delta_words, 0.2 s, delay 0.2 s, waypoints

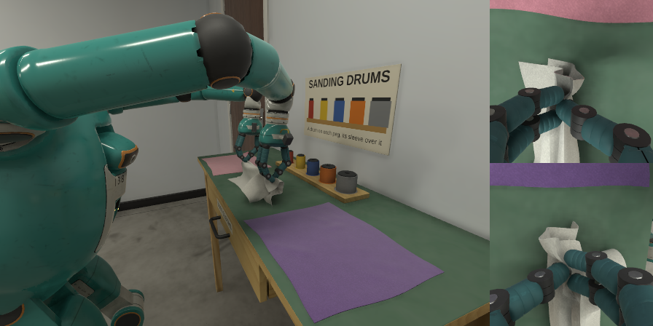R 65 221 609, -11 99 -5, -93 -12 -34, 0, tips 0 -10 143, 12 2 146, -12 3 145. L 4 222 821, -10 99 -4, 94 11 34, 0, tips 0 -4 142, 12 -14 146, -12 -15 145. Base. Camera 1160, -1 28 96, 100 5 0

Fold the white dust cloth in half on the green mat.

R right 13 down 17 away 4 tipright 1t500513493i500486493m500490495 L right 13 down 17 away 6 tipaway 1 tipright 1 open 1t500489493i500513495m500509497 B500500500
